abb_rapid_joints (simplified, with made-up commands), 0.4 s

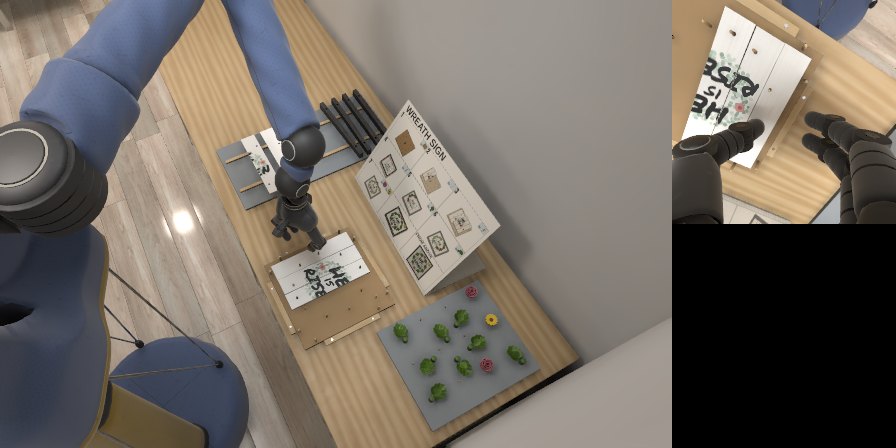R joints 99 22 133 135 49 -23 79, 258 -561 82, 0 1 -100, 68 73 1, 48, tips 0 -36 176, 15 34 178, -15 35 178. Torso joints 849. Base. Camera -342 -615 1187, 50 -3 -87, -9 -100 -2
MoveAbsJ [99.0,21.9,132.7,134.8,48.8,-23.3,78.6], v10, fine, tool0;
g_MoveTo 47.9;
Set_thumb [0.0,-36.0,176.2];
Set_index [15.2,34.4,177.7];
Set_middle [-15.2,34.5,177.6];
Set_torso [849.0];
Set_base [0.0,0.0,0.0];

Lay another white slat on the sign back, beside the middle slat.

MoveAbsJ [101.4,7.8,136.2,131.2,44.5,-19.5,71.8], v300, fine, tool0;
g_MoveTo 48.0;
Set_thumb [0.0,-36.1,176.2];
Set_index [15.2,33.7,177.7];
Set_middle [-15.2,34.1,177.6];
